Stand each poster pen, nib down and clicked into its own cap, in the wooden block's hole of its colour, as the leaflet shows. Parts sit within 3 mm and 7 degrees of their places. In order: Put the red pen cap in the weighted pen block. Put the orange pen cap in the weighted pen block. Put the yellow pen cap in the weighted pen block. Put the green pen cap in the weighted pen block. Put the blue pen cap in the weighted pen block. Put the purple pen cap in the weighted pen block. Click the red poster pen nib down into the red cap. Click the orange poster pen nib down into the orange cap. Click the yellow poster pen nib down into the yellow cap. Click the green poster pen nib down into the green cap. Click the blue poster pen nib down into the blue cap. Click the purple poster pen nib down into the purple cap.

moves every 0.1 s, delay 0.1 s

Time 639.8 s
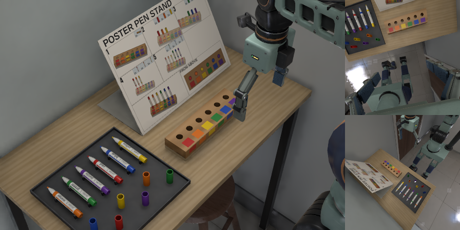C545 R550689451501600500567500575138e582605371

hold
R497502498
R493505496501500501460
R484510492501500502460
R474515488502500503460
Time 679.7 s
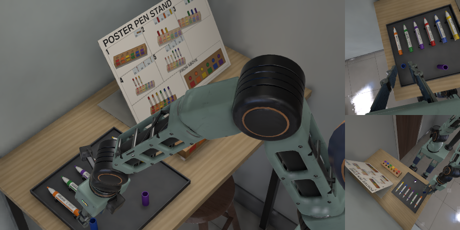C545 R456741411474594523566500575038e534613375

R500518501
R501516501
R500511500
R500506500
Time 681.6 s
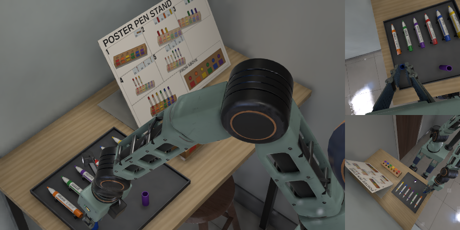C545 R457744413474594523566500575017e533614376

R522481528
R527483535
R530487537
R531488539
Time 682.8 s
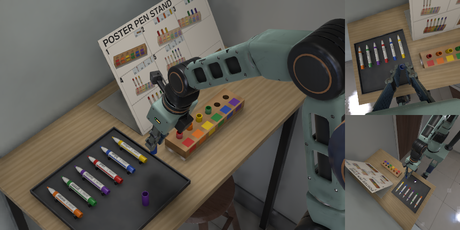C545 R495726459474594522566501575017e557607389

R533500541501500500500
R533502542
R533503541
R533504540e497507521
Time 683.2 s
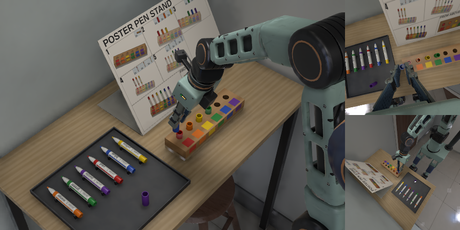C545 R509726476474594522566501575017e558609398

R532503540
R532503541
R533503541
R530505537
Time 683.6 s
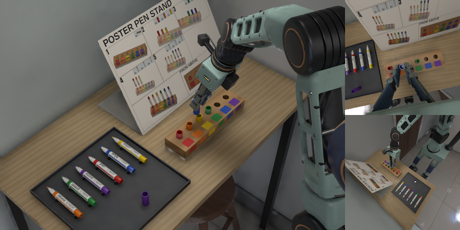C545 R523728494474594522566501575017e557613409

R528506535
R523510529
R516513520
R509515511
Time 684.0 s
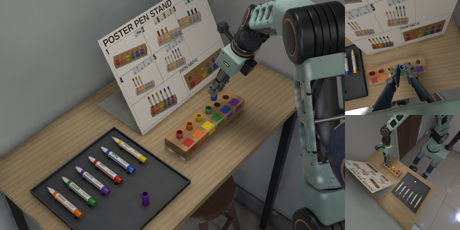C545 R534731507474594522566501575017e559618419

R504514505
R501510501
R500506500
R500503500
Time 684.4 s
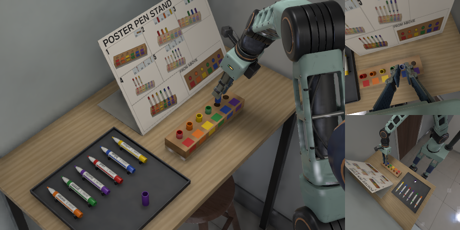C545 R536736509474594522566500575017e559620422

hold
hold
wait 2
R500501500
R499503500
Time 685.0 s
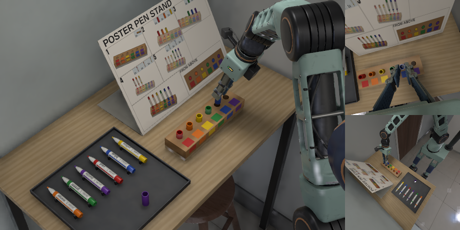C545 R536737509474594522566500575017e559620422

R499505500
R500505500
R500505500
R500506500
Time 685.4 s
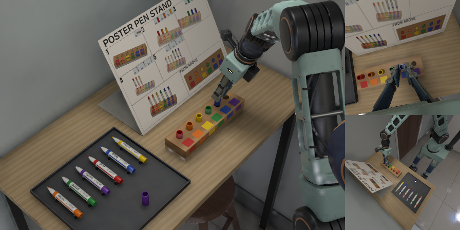C545 R536739509474594522566500575017e559621423

R500506499
R500506500
R500505500
R500505500
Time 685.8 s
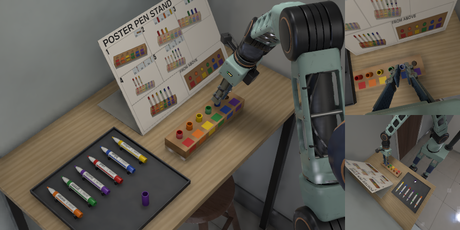C545 R536742509474594522566500575017e559622424

R500505500
R500506500
R500506500
R500506500
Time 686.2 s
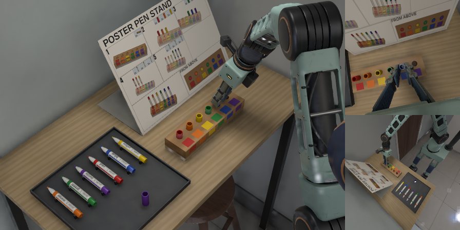C545 R536744509474594522566500575017e559623426

R500504500
hold
R500500500
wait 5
R500500500500500500511
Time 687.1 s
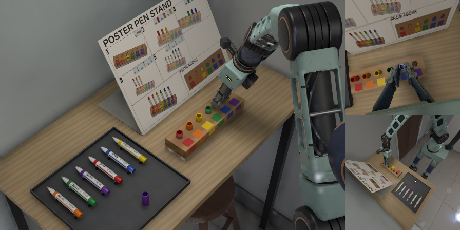C545 R536745509474594522566500575017e559623426

hold
hold
hold
R500498500
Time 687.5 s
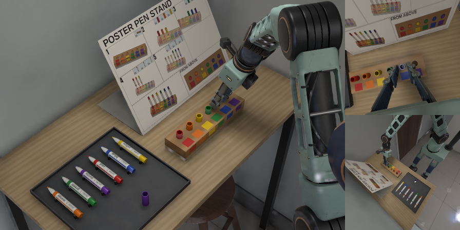C545 R536745509474594522566500575028e559623426

R500495500
R499490498
R496486493
R492485485500500500510
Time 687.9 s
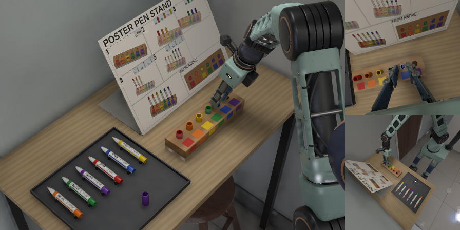C545 R536742509474594523566500575028e559622425

R485487476
R479491467
R474496460
R474499458
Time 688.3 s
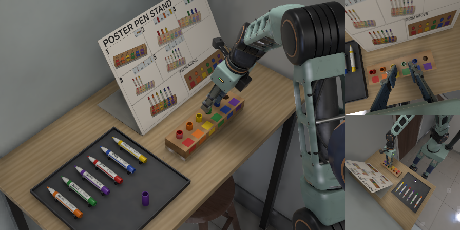C545 R528737497474594523566500575038e558616415

R474500457
R473500457
R472500456
R473500457
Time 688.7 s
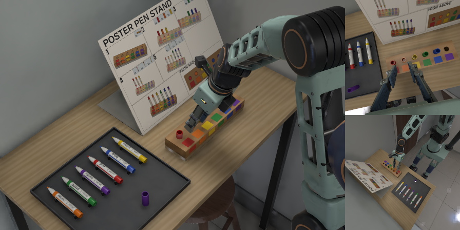C545 R515737476474594523566500575038e556610401

R474500457
R473500456
R473500456
R473500457
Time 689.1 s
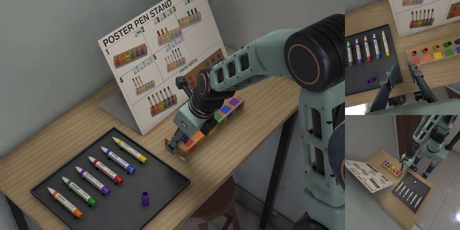C545 R503737457474594523566499575038e556608391

R473500456499500500500
R474500456
R475501458
R477503463
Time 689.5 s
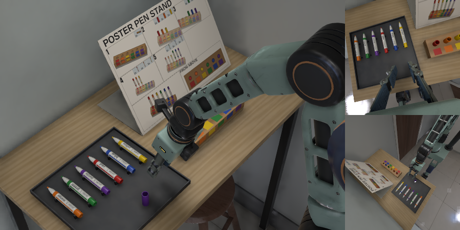C545 R493737441475594523566499575038e555607385

R482505472
R489506483
R495505491
R499504497
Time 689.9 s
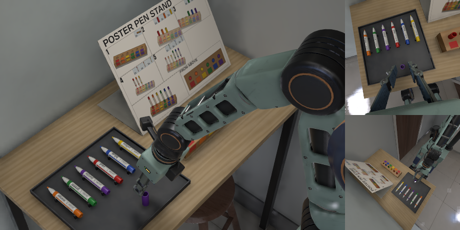C545 R487739430475594523566499575038e552607381

hold
hold
hold
hold
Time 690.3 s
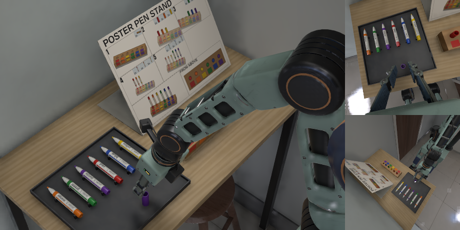C545 R487740430475594523566500575038e551607381

hold
R500504500
R500509500
R500515500
R500518500
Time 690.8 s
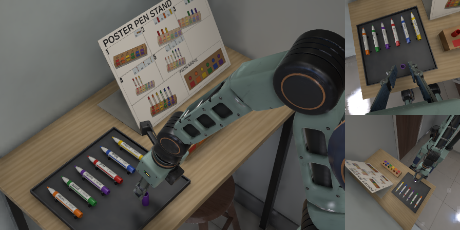C545 R487744430475594523566500575038e548608382

R500516500
R500511500
hold
hold
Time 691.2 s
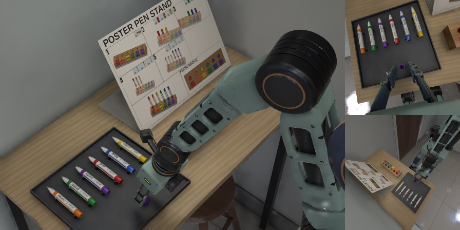C545 R487749430475594523566500575038e544610384

R500500500
R500500500500500500462
hold
hold
hold
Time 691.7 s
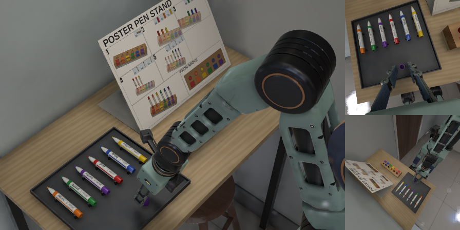C545 R487749430474594523566500575030e544610384

hold
hold
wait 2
R500496500
R501492501
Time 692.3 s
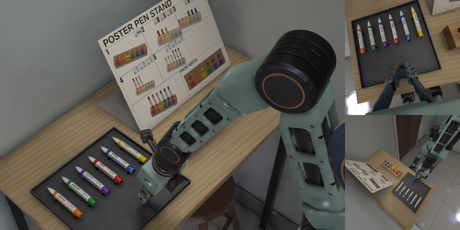C545 R487748430475594523566500575017e544610384

R504486505
R507481511
R513479520
R518479529
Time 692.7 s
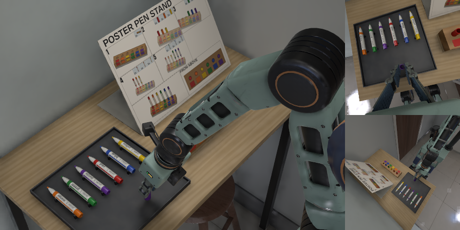C545 R488743432474594523566500575017e549608383

R523481537
R526484542
R527485543
R527486542
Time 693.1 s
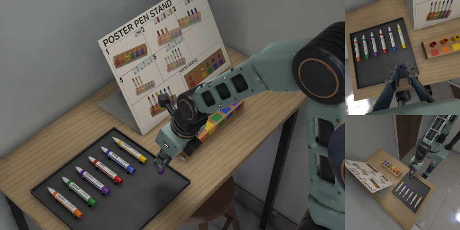C545 R498735447474594522566500575017e558607386

R527485542
R526486541
R526489541
R526492541
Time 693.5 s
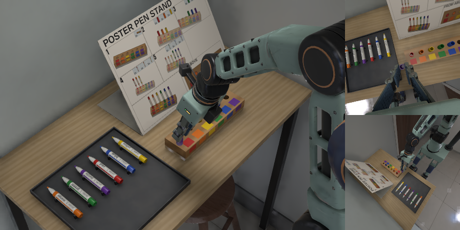C545 R511727468474594522566501575017e560607392

R527496542
R527500542e493507523
R527503543
R527504542
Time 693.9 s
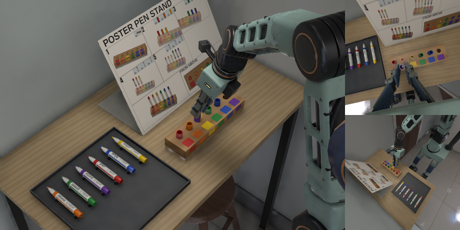C545 R521726484474594522566501575017e559609399

R529504543
R527504542
R527505542
R526507541
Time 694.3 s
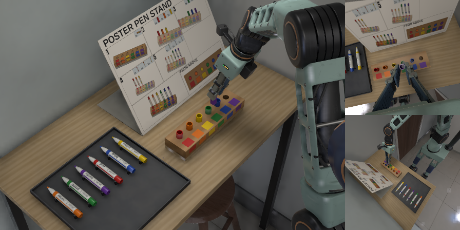C545 R533728502474594522566501575017e558615413

R520510531
R513513521
R507515512
R503514505
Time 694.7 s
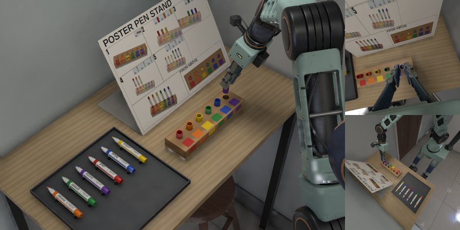C545 R542732516474594522566501575017e559622425

R501511501
R500506500
R500503500
hold
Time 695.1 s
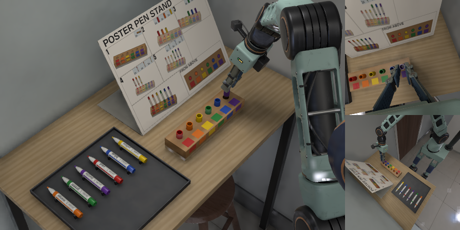C545 R543737517474594522566500575017e560624427

hold
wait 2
R500501500
R499503500
R499504500
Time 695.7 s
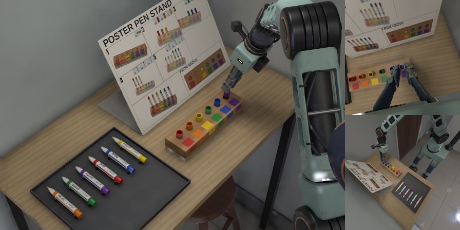C545 R543737517474594522566500575017e560624427

R499505500
R500505500501500500500
R500506500
R500505500
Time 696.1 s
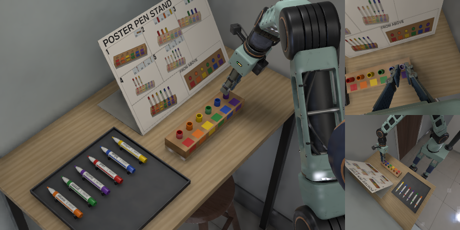C545 R543740517474594523566500575017e560624428

R500505500
R500505500
R500506500
R500506500
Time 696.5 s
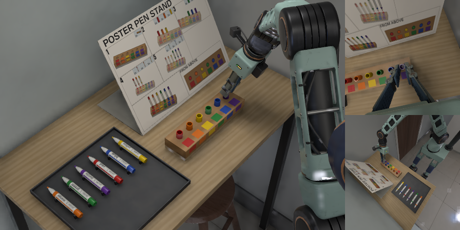C545 R543742517474594523566500575017e560625429

R501506500
R501506500
R500506500
R500504500
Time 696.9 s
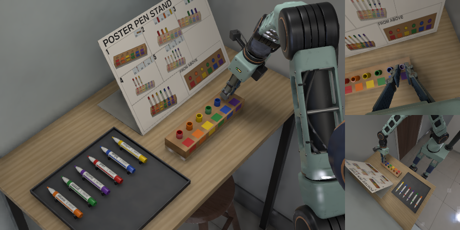C545 R543745517474594523566500575017e560626431

hold
hold
R500501500500500500511
hold
